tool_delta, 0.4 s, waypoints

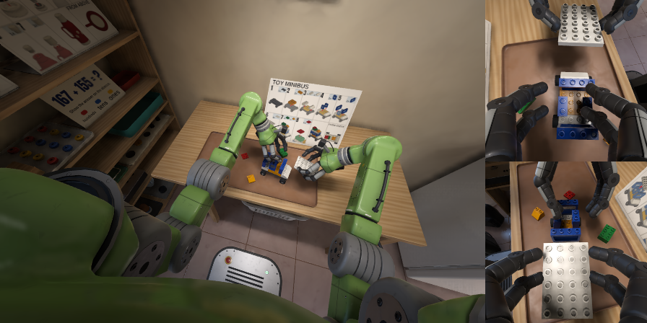R 246 559 365, -57 76 30, 46 0 89, 56, tips 18 -37 136, 18 36 136, -18 37 136, -18 -37 136. L 158 576 431, 51 82 -26, -46 0 -89, 50, tips 18 33 147, 18 -33 147, -18 -33 146, -18 29 145. Base. Head 15 56. Camera 697, 0 83 56, 100 0 0

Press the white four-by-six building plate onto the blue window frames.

R500500500t500500500i500500500m500478493r500522493 L498507503500500500500t500500500i500500500m500500500r500506502 B500500500
